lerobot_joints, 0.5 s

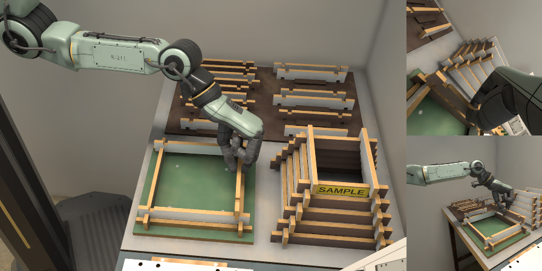R joints 38 -7 102 -18 -52 -8, 419 -336 101, -17 -37 -91, 86 -51 5, 0, tips 20 44 148, 22 67 150, 8 54 76, -14 52 68. Torso joints 835. Base. Camera 160 -864 818, 22 65 -73, 94 -34 -2
{"j1.pos": 37.5, "j2.pos": -6.8, "j3.pos": 101.5, "j4.pos": -18.5, "j5.pos": -52.1, "j6.pos": -8.4, "grip.pos": 0, "thumb_x.pos": 19.6, "thumb_y.pos": 43.9, "thumb_z.pos": 148.3, "index_x.pos": 21.8, "index_y.pos": 66.8, "index_z.pos": 150.1, "middle_x.pos": 8.4, "middle_y.pos": 53.8, "middle_z.pos": 76.4, "ring_x.pos": -13.6, "ring_y.pos": 52.2, "ring_z.pos": 67.7, "t1.pos": 834.9, "forward.pos": 0.0, "left.pos": 0.0, "turn_left.pos": 0.0}

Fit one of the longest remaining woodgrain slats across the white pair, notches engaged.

{"j1.pos": 37.4, "j2.pos": -6.2, "j3.pos": 97.7, "j4.pos": -19.5, "j5.pos": -50.1, "j6.pos": -7.2, "grip.pos": 0, "thumb_x.pos": 20.5, "thumb_y.pos": 53.8, "thumb_z.pos": 145.2, "index_x.pos": 23.1, "index_y.pos": 56.5, "index_z.pos": 146.4, "middle_x.pos": 8.3, "middle_y.pos": 53.2, "middle_z.pos": 77.0, "ring_x.pos": -13.6, "ring_y.pos": 52.3, "ring_z.pos": 67.7, "t1.pos": 834.9, "forward.pos": 0.0, "left.pos": 0.0, "turn_left.pos": 0.0}
